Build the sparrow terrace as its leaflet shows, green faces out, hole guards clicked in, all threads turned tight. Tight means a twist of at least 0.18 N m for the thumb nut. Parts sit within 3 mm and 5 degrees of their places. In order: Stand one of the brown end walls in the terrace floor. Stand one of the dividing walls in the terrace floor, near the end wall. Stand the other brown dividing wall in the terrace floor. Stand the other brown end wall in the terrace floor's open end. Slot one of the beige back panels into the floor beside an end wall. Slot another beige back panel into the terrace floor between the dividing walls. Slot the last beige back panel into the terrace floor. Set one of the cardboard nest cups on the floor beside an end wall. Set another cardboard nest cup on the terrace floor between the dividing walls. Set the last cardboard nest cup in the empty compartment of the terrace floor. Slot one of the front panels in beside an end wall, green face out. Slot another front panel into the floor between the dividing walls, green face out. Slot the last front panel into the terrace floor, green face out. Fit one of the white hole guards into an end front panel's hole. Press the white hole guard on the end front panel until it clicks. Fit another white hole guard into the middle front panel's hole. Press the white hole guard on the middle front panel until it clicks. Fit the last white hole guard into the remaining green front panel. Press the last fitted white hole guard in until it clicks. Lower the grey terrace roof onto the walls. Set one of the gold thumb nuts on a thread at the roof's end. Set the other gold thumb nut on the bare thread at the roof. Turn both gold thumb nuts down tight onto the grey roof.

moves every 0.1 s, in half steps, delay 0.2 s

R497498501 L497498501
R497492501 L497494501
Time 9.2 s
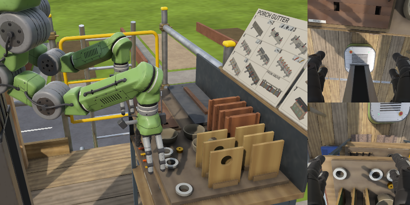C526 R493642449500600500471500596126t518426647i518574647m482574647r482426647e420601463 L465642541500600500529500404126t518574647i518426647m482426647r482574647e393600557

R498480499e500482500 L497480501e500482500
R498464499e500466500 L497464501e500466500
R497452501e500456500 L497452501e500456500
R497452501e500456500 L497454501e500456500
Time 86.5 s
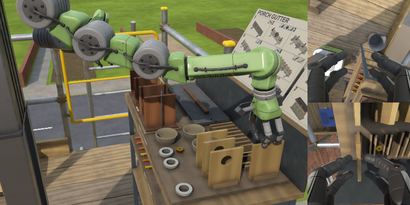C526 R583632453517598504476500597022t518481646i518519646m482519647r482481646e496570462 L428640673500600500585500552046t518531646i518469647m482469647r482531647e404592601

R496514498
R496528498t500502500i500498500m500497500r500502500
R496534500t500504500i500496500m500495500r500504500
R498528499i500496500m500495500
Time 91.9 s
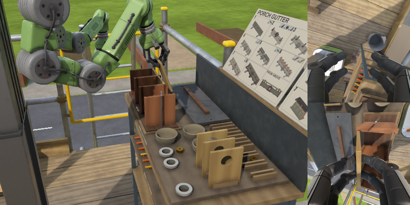C526 R503600550525591532409533476002t519491645i518509645m482508646r482491645e442593492 L428641674500600500585500552046t518531646i518469647m482469647r482531647e404592601

R499508497
R499504497
R498502495
hold
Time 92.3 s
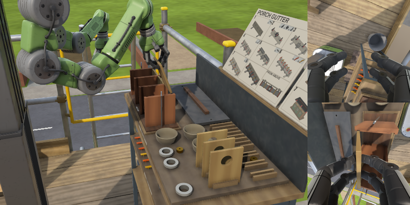C526 R503602549525591532409533476002t519491645i518509645m482508646r482491645e442594491 L428641674500600500585500552046t518531646i518469647m482469647r482531647e404592601

R498498495498500499500
R498500499496502498500
R496500505494502498500
R496500505
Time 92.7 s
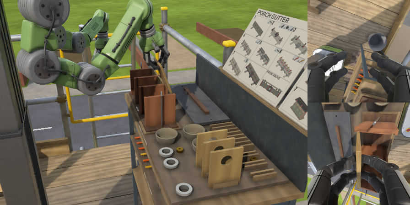C526 R503602549525592532409533476002t519491645i518509645m482508646r482491645e441594491 L428641674500600500585500552046t518531646i518469647m482469647r482531647e404592601

R495502502498502499500
R496502498499502502500
R499498497498500504500
R505496498498500510500
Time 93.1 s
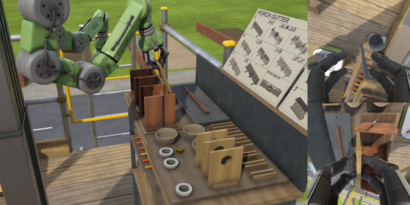C526 R502603550526592529409534476002t519491645i518509645m482508646r482491645e441594492 L427641674500600500585500552046t518531646i518469647m482469647r482531647e404592601

R511496500497500518500
R521496502495500522500t499534476i500453458
R531498504494500526500
R534502506495500528500
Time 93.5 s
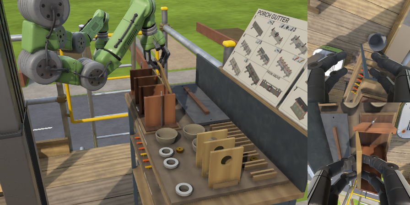C526 R504602551518595527406524475002t519492645i518509645m482509646r482491645e446588495 L428641674500600500585500552046t518531646i518469647m482469647r482531647e404592601

R534506506494500526500
R531510504493500521500r500547460
R524510504495500517500
R514512502
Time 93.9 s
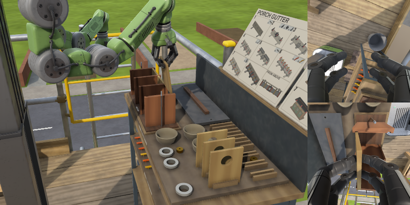C526 R510602552501597524404508475002t518492645i518509645m482509646r482491645e455580498 L427640674500600500585500552046t518531646i518469647m482469647r482531647e404592601

hold
hold
hold
R497498497
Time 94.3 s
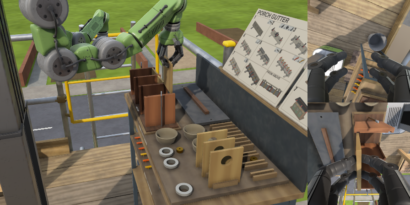C526 R513602553493597523403499474002t518491645i518509645m482509646r482491644e460575500 L428641674500600500585500552046t518531646i518469647m482469647r482531647e404592601

R497486497
R493482497499500493500
R485482494504500486500e474504489
R472488489507500479500e455520479
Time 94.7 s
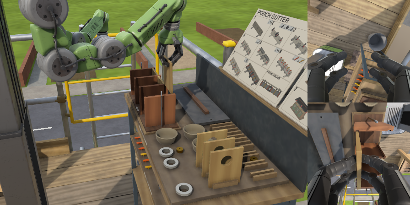C526 R513601552493597522403499474002t518492645i518509645m482508646r482491645e460574500 L427641674500600500585500553046t518531646i518469647m482469647r482531647e404592601

R463492485509500473500
R461494484510500472500
R464494487510498472500i500452457e445544471
R472496490507498477500
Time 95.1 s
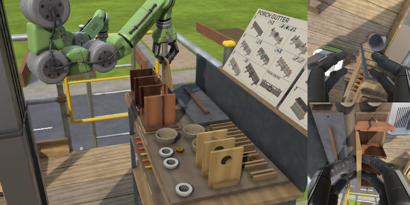C526 R508598551510596527405517475002t518492645i518509645m482508646r482491645e448581494 L427641674500600500585500552046t518531646i518469647m482469647r482531647e404592601

R480498492505500483500
R492498494504500491500
hold
hold
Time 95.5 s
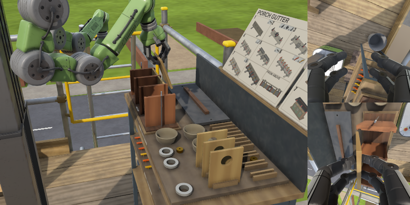C526 R503597549525591532409533476002t518491645i518509645m482508646r482491645e440587490 L427640674500600500585500553046t518531646i518469647m482469647r482531647e404592601

R497498497
R497500497
R497508497498500504500
R499518497498500506500
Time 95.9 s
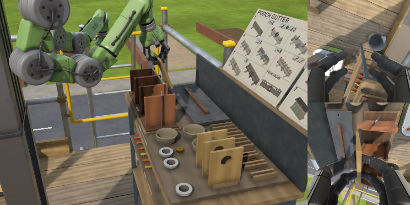C526 R503597549525591533409533476002t518491645i518509645m482508646r482491645e440587490 L428641674500600500585500552046t518531646i518469647m482469647r482531647e404592601

R499518497
R499512497499500502500
R499508497
R499508497
